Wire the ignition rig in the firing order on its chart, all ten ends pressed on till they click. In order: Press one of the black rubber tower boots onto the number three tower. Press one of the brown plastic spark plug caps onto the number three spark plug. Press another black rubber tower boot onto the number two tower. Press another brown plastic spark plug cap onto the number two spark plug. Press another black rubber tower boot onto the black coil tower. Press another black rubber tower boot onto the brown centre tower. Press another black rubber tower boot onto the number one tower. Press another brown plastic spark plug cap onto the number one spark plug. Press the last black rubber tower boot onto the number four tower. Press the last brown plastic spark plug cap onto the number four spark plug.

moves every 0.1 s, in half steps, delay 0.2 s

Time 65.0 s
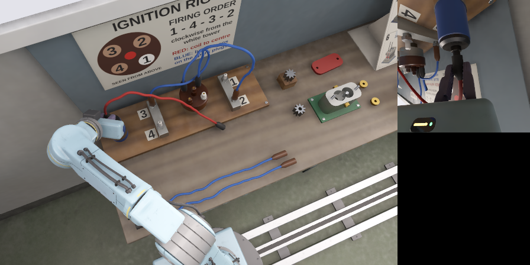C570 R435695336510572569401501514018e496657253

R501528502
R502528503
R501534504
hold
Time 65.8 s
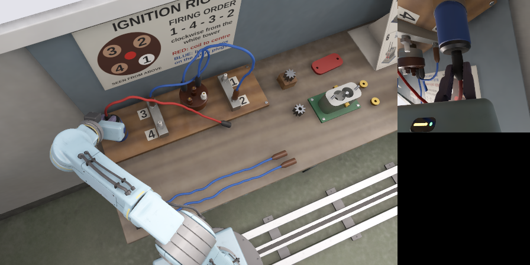C570 R435697336510570571401501513018e496657252

R501498502
R501496502
hold
hold
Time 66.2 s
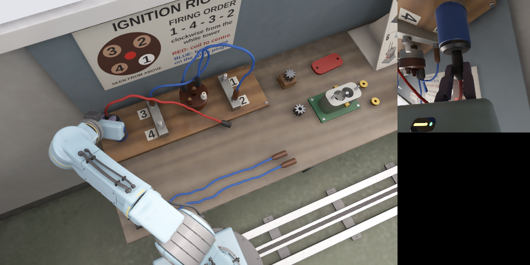C570 R435697336510572568401501514018e496657253

R501498502500500500510
R501500502500500500505
hold
hold
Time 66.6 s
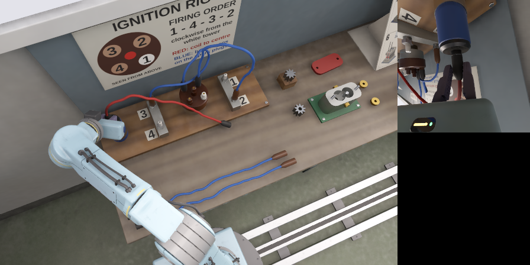C570 R435697336510573568401501514026e496657253

hold
hold
hold
R498488487
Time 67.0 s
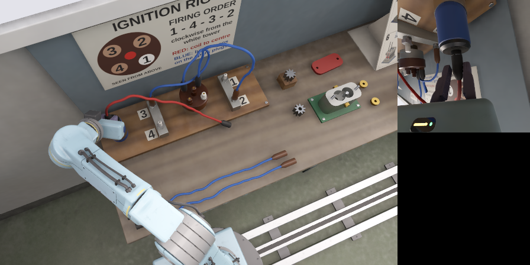C570 R435697336510573568401501514023e496657253

R500474471
R524472464499494496500
R555486470496490491500
R570502481493482486500
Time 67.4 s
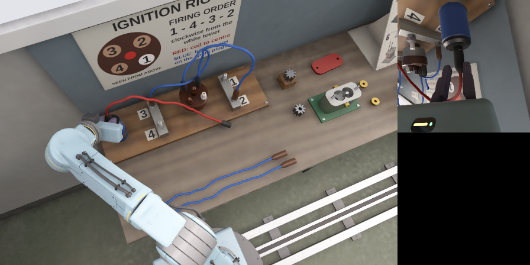C570 R435693332510573568401501513023e496657251

R569518491489476481500
R568524497487472477500
R565524496487472477500
R563524496487472477500
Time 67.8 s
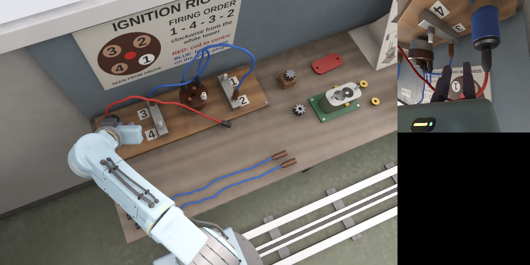C570 R450694329509575565401514498023e506653244

R561526497487472477500
R568526500487472477500
R576524501487472477500
R583524504487472477500
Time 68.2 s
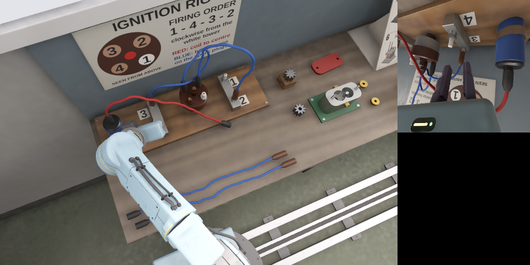C570 R464700328509580560408529475023e513651238

R587524506487472477506
R593524509488472479500
R600524512490472478500
R606524513489472476500
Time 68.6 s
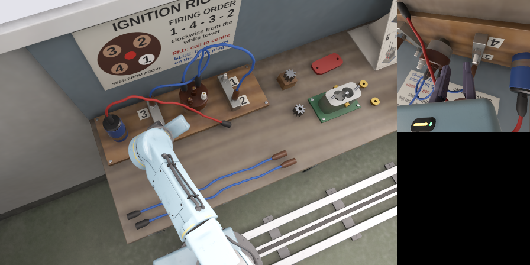C570 R482705329511583554421540454029e518650233

R600524512487472477500
R601528513487472477500
R592532514490472478500
R582540517489476481500
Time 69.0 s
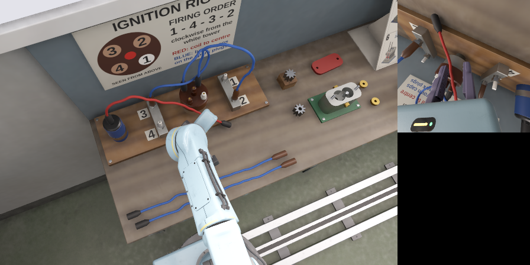C570 R504711332514586549440547435029e521650231

R567544520493482486500
R540538519497490492500
R519530514
R504516509
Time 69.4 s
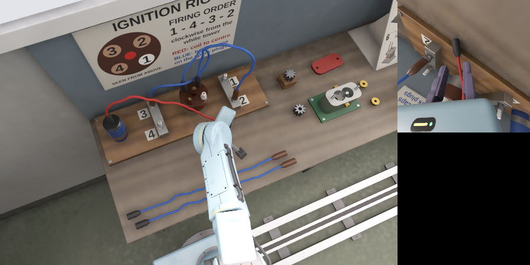C570 R521719336517587546458549424029e522650235

hold
R500500500
R499500498499500498500
hold
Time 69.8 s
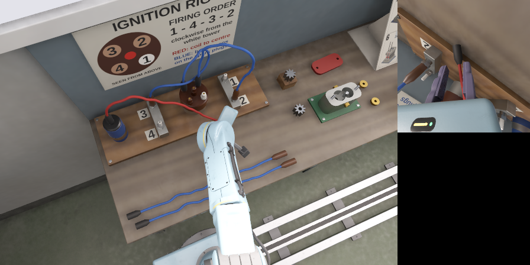C570 R522722338517587546458549423029e521651238

hold
R503510505502498503500
R505522511503496505500
R509530516503496505500
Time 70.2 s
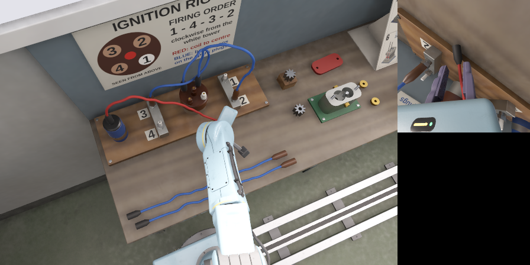C570 R522722338517587546459549423029e521651238

R507530517503496505500
R506528515
R503524512
R504518509
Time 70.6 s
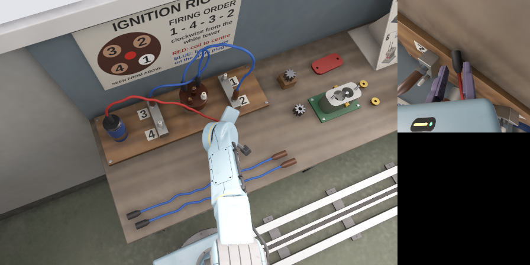C570 R523729341513587548459549423029e521651241

R502512506
hold
R500500500
R500500500502500499471
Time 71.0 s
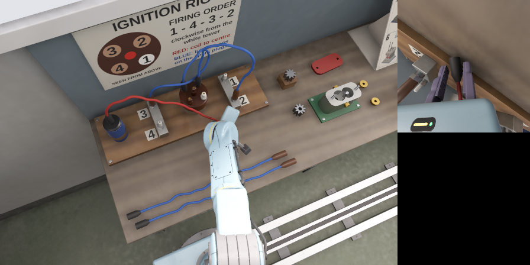C570 R524732343513587548459549423029e520652245

hold
R500500500500500500500
hold
hold
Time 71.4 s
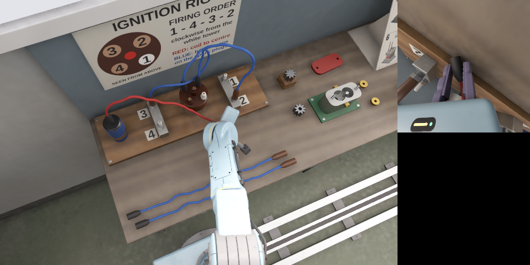C570 R524732343513586549460550423019e520652245

hold
hold
hold
R497482499
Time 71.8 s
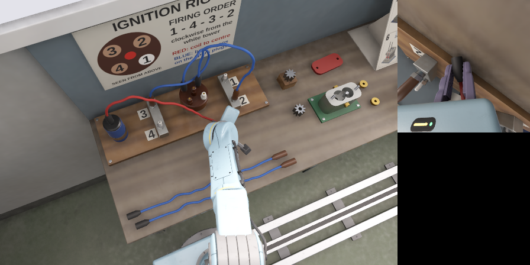C570 R524732343513586549460550423018e520652245

R496460501499502506500
R487440506503508515500
R479430512506514523500
R473420514508516529500
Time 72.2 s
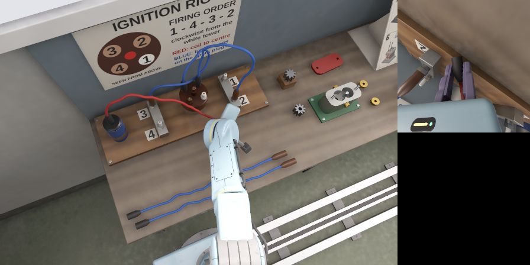C570 R523726343511586549457549424018e520651243

R470416516508518533500
R466418518507518534500
R465420519507518534500
R465432519507518532500
